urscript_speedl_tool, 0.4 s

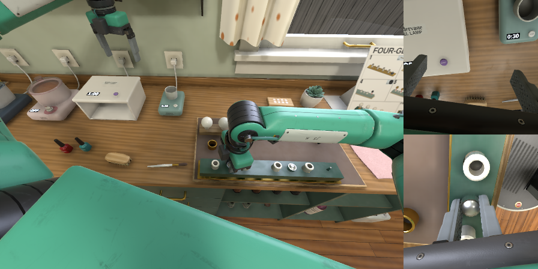R 94 449 221, 0 100 0, 26 0 -97, 22. L -281 248 549, 0 100 0, 95 0 -32, 110. Base. Camera 1367, 0 79 61, 100 0 0

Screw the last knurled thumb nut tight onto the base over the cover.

speedl(in_tool([0.000, 0.000, 0.000, 0.00, 0.00, 0.01]), a=5) # right
rq_move(178) # right
speedl(in_tool([0.000, 0.000, 0.000, 0.00, 0.00, 0.00]), a=5) # left
rq_move(0) # left
set_base([0.000, 0.000, 0.000])
